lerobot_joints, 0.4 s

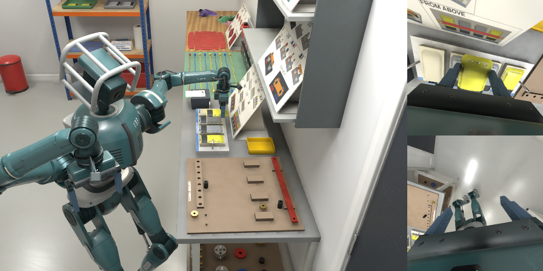R joints 150 58 -111 100 -53 115 -118, 349 -305 402, 0 0 -100, -30 -95 0, 110. L joints 97 128 -89 94 -93 97 3, 111 670 123, 0 -1 -100, 61 -79 1, 65. Torso joints 393. Base. Camera 998 -727 1094, -48 67 -56, 81 59 1
{"right_j1.pos": 150.5, "right_j2.pos": 57.6, "right_j3.pos": -111.2, "right_j4.pos": 99.6, "right_j5.pos": -53.1, "right_j6.pos": 114.8, "right_j7.pos": -118.4, "right_grip.pos": 100, "left_j1.pos": 96.8, "left_j2.pos": 127.9, "left_j3.pos": -88.8, "left_j4.pos": 93.7, "left_j5.pos": -93.4, "left_j6.pos": 96.9, "left_j7.pos": 3.1, "left_grip.pos": 59, "t1.pos": 392.7, "forward.pos": 0.0, "left.pos": 0.0, "turn_left.pos": 0.0}

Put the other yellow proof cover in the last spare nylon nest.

{"right_j1.pos": 150.3, "right_j2.pos": 58.0, "right_j3.pos": -111.4, "right_j4.pos": 100.4, "right_j5.pos": -53.4, "right_j6.pos": 114.4, "right_j7.pos": -118.3, "right_grip.pos": 100, "left_j1.pos": 97.2, "left_j2.pos": 129.5, "left_j3.pos": -89.7, "left_j4.pos": 77.1, "left_j5.pos": -95.7, "left_j6.pos": 94.8, "left_j7.pos": -15.0, "left_grip.pos": 50, "t1.pos": 397.0, "forward.pos": -0.3, "left.pos": -0.1, "turn_left.pos": 0.0}
